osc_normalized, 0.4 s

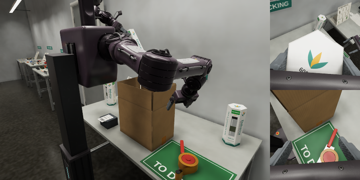R 336 -348 372, 23 53 -81, 90 -43 -3, 101. L 410 119 735, 48 -64 -60, -69 -70 19, 93. Base. Camera -332 -780 725, 62 72 -32, 75 -66 -3

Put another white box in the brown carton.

[-0.003, -0.007, -0.001, 0.000, 0.000, 0.000, -0.83, -0.127, -0.554, -0.212, 0.513, -0.344, -0.315, -0.51, 0.000, 0.000, 0.000]
